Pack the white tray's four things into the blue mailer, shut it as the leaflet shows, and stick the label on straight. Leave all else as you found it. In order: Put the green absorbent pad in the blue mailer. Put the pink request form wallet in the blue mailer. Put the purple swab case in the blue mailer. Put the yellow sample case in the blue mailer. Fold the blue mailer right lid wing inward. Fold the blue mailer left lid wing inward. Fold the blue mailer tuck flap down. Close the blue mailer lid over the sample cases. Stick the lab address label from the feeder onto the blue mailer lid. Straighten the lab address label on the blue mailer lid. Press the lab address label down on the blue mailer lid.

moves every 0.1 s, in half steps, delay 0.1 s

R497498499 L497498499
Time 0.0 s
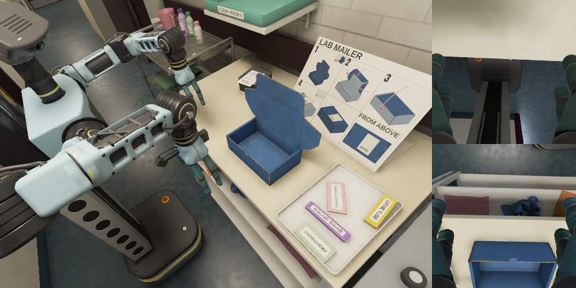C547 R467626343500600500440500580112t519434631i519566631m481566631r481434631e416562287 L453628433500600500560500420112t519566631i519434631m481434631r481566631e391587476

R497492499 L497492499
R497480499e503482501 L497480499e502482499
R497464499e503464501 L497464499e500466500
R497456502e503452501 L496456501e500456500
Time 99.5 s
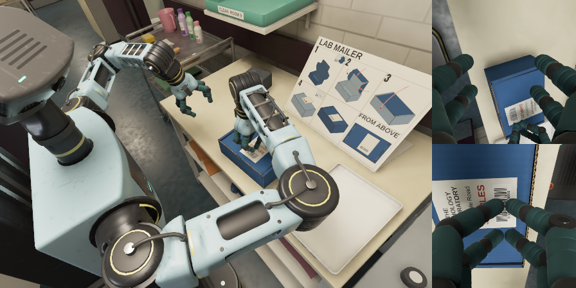C547 R505636371500600501421500439013t519486632i519515631m481514631r481486631e522592296 L465620410527594521584466543059t519538631i519462631m481462631r481538631e388581441

R551442409t500480499i500520500r500480500
R559448399e520478406
R562452396i500504499e513478399
R561452398t500499500i500501500
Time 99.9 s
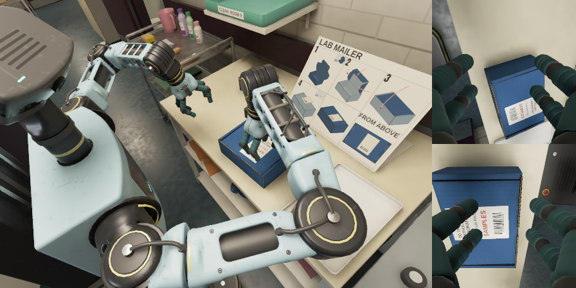C547 R515627355500600501421501439052t519466631i519534631m481533632r481467631e525589281 L465620410527594521584466543059t519538631i519462631m481462631r481538631e388581441

R555458407
R546464422i500499500e496474427
R530476448t500501500m500499500r500501500e495474455
hold
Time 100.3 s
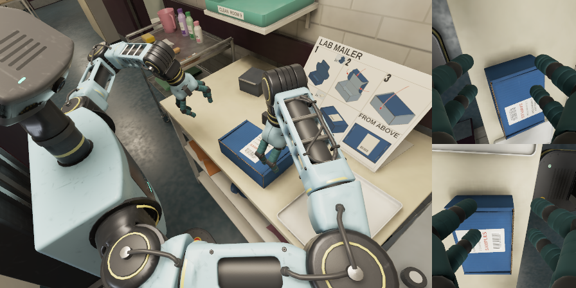C547 R523620341500600501421500439052t519466631i519534631m481534632r481466631e525585267 L465620409527594521584466543059t519538631i519462631m481462631r481538631e388581441

R503496491
hold
hold
hold
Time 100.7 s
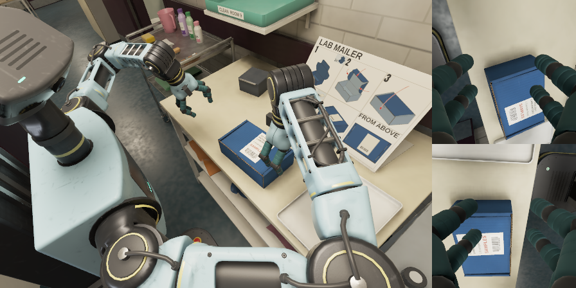C547 R523620341500600500421500439051t519467631i519534631m481533632r481467631e525584266 L465620410527594521584466543059t519538631i519462631m481462631r481538631e388581441

hold
hold
hold
hold
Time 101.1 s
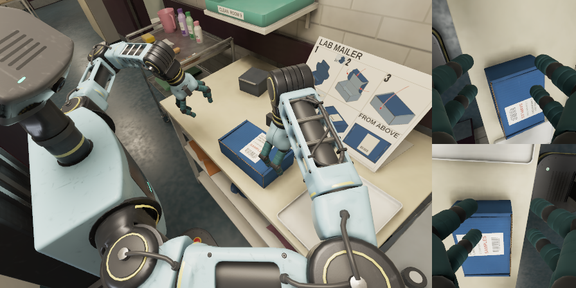C547 R523620340500600500421500439051t519467631i519534631m481533632r481467631e525584266 L465620409527594521584466543059t519538631i519462631m481462631r481538631e388581441

hold
hold
hold
hold
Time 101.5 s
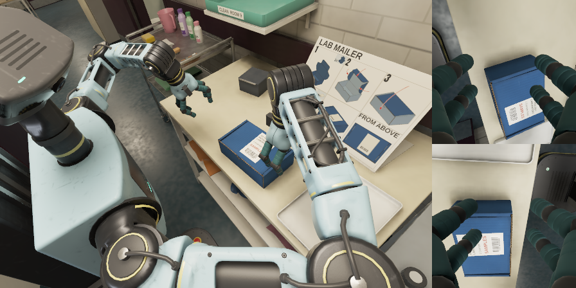C547 R523620340500600500421500439051t519467631i519534631m481533632r481467631e525584266 L465620410527594521584466543059t519538631i519462631m481462631r481538631e388581441

done
